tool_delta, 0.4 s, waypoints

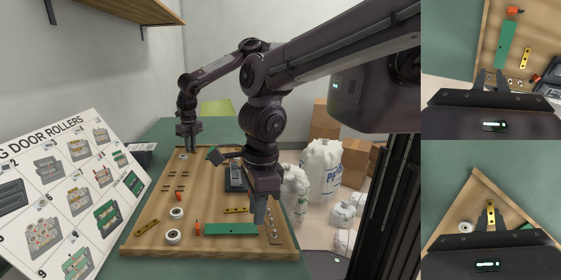R -100 378 869, 0 100 0, 75 0 66, 16. L 87 318 374, 0 100 0, -9 0 100, 24. Base. Camera 1221, -1 36 93, 100 4 0

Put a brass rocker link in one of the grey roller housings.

R500500480500500499485 L500501500 B500500500
